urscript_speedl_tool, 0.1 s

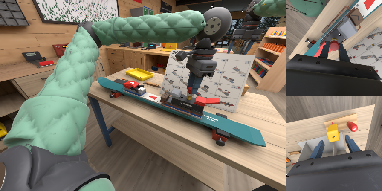R 567 107 628, 0 100 -1, 87 0 -49, 68. L 201 196 346, 0 100 -1, -1 1 100, 29. Base. Camera 1223, 0 55 83, 100 0 0

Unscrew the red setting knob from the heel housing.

speedl(in_tool([0.000, 0.000, 0.000, 0.00, 0.00, 0.00]), a=5) # right
rq_move(97) # right
speedl(in_tool([0.000, -0.001, 0.000, -0.08, -0.02, -1.27]), a=5) # left
rq_move(211) # left
set_base([0.000, 0.000, 0.00])
